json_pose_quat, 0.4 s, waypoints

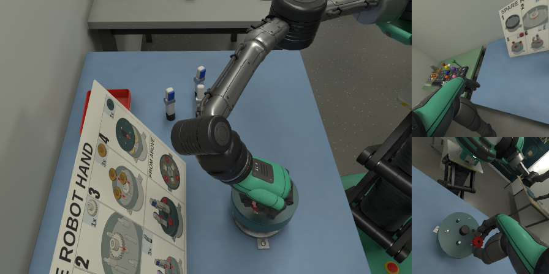R 570 -148 128, 0 0 -100, -72 69 0, 19, tips 15 28 125, 24 62 125, 6 62 125, -10 43 57, -22 42 52. L 542 178 242, 0 0 -100, -100 0 0, 96, tips 15 12 123, 21 -106 124, 4 -106 125, -12 -107 122, -28 -104 102. Base. Camera 849 8 686, -42 -46 -78, -75 66 2
{"right": {"position": [0.570, -0.148, 0.128], "rotation": [0.000, -0.392, 0.920, -0.001], "gripper": 0.019, "thumb": [0.015, 0.028, 0.125], "index": [0.024, 0.062, 0.125], "middle": [0.006, 0.062, 0.125], "ring": [-0.010, 0.043, 0.057], "little": [-0.022, 0.042, 0.052]}, "left": {"position": [0.542, 0.178, 0.242], "rotation": [0.000, 0.707, -0.707, 0.000], "gripper": 0.096, "thumb": [0.015, 0.012, 0.123], "index": [0.021, -0.106, 0.124], "middle": [0.004, -0.106, 0.125], "ring": [-0.012, -0.107, 0.122], "little": [-0.028, -0.104, 0.102]}, "base": [0.000, 0.000, 0.000]}

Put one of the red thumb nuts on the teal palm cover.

{"right": {"position": [0.571, -0.149, 0.121], "rotation": [-0.002, -0.391, 0.920, -0.005], "gripper": 0.004, "thumb": [0.016, 0.034, 0.123], "index": [0.023, 0.059, 0.124], "middle": [0.006, 0.059, 0.125], "ring": [-0.010, 0.042, 0.058], "little": [-0.021, 0.041, 0.053]}, "left": {"position": [0.543, 0.178, 0.242]}}
